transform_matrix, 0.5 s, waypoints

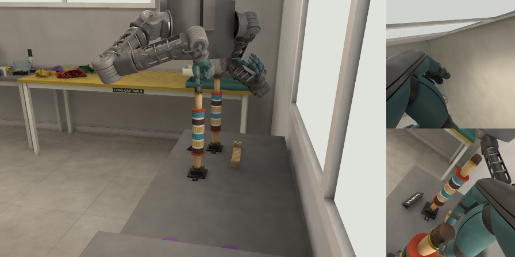R 300 -112 402, 0 0 -100, -81 59 0, 16, tips 13 25 125, 17 67 126, 7 45 70, -10 42 62. L 204 150 492, -18 -76 63, -96 -2 -29, 96, tips 15 12 123, 21 -106 124, 4 -106 125, -13 -107 122. Base. Camera 1513 -599 695, -88 33 -34, 35 94 1
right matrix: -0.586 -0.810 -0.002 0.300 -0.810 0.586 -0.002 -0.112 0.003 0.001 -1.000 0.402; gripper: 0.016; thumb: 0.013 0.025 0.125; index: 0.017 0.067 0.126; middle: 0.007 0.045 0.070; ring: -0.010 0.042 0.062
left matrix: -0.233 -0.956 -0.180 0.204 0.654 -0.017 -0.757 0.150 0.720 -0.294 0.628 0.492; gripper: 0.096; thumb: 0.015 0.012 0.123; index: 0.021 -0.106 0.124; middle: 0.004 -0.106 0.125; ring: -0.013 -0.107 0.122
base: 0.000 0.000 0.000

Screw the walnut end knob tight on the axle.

right matrix: -0.587 -0.810 -0.001 0.300 -0.810 0.587 -0.002 -0.112 0.002 -0.001 -1.000 0.402; gripper: 0.023; thumb: 0.011 0.021 0.125; index: 0.018 0.072 0.126; middle: 0.007 0.045 0.069; ring: -0.010 0.042 0.061
left matrix: -0.234 -0.955 -0.181 0.204 0.654 -0.017 -0.756 0.150 0.720 -0.295 0.629 0.492
